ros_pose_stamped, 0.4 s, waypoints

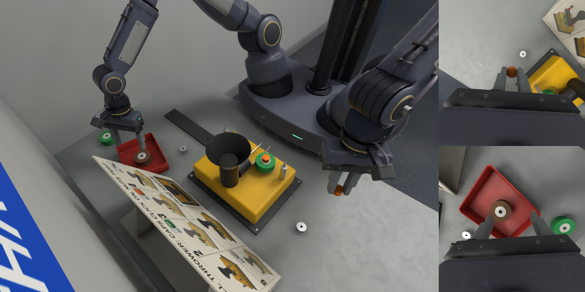R 553 -317 77, 13 8 -99, 51 -86 0, 76. L 347 249 192, 11 8 -99, 59 -80 0, 21. Base. Camera 710 280 676, -44 -48 -76, -70 71 -5
right_pose: {position: {x: 0.5532, y: -0.3173, z: 0.0767}, orientation: {x: -0.962, y: -0.261, z: -0.072, w: 0.020}}
right_gripper: {position: 0.0762}
left_pose: {position: {x: 0.3465, y: 0.2488, z: 0.1921}, orientation: {x: -0.948, y: -0.312, z: -0.065, w: 0.022}}
left_gripper: {position: 0.0207}
base: {forward: 0.0000, left: 0.0000, turn_left: 0.000}

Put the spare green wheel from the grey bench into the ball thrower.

right_pose: {position: {x: 0.5736, y: -0.4144, z: 0.0836}, orientation: {x: -0.991, y: -0.094, z: -0.091, w: 0.010}}
left_pose: {position: {x: 0.3467, y: 0.2487, z: 0.1922}, orientation: {x: -0.948, y: -0.312, z: -0.065, w: 0.022}}
left_gripper: {position: 0.0001}
base: {forward: 0.0001, left: 0.0002, turn_left: 0.000}
